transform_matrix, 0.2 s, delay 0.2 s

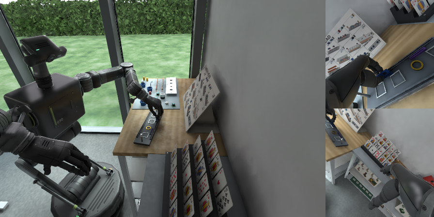R 450 -299 232, 1 0 -100, 88 48 1, 96, tips 15 -12 123, 21 106 124, 4 106 125, -13 107 122, -28 104 102. L 508 285 36, 18 5 -98, -98 -5 -18, 0, tips 15 -41 124, 23 -53 124, 5 -53 125, -10 -43 56, -22 -42 51. Base. Camera 837 -506 654, -29 78 -55, 94 33 -3
right matrix: -0.478 0.878 0.005 0.450 0.878 0.478 0.003 -0.299 0.001 0.006 -1.000 0.232; gripper: 0.096; thumb: 0.015 -0.012 0.123; index: 0.021 0.106 0.124; middle: 0.004 0.106 0.125; ring: -0.013 0.107 0.122; little: -0.028 0.104 0.102
left matrix: 0.062 -0.982 0.179 0.508 -0.997 -0.054 0.049 0.285 -0.039 -0.181 -0.983 0.036; gripper: 0.000; thumb: 0.015 -0.041 0.124; index: 0.023 -0.053 0.124; middle: 0.005 -0.053 0.125; ring: -0.010 -0.043 0.056; little: -0.022 -0.042 0.051
base: 0.000 0.000 0.000

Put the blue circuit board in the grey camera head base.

right matrix: -0.478 0.878 0.005 0.450 0.878 0.478 0.003 -0.300 0.001 0.006 -1.000 0.232
left matrix: 0.061 -0.982 0.179 0.507 -0.997 -0.053 0.048 0.286 -0.038 -0.181 -0.983 0.030; thumb: 0.014 -0.056 0.118; index: 0.022 -0.046 0.122; middle: 0.005 -0.044 0.120; ring: -0.010 -0.043 0.055
